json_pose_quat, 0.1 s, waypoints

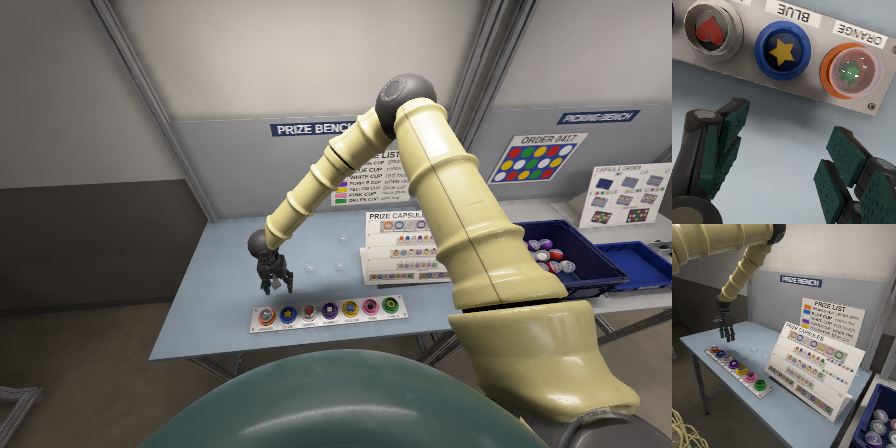R 558 119 105, 0 0 -100, 8 100 0, 65. Base. Camera 130 -14 827, 69 -12 -71, -17 -99 0
{"arm": {"position": [0.558, 0.119, 0.105], "rotation": [0.002, -0.040, -0.999, 0.002], "gripper": 0.065}, "base": [0.000, 0.000, 0.000]}

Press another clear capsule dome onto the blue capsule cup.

{"arm": {"position": [0.627, 0.062, 0.102], "rotation": [0.002, -0.035, -0.999, 0.004]}, "base": [0.000, 0.000, 0.001]}
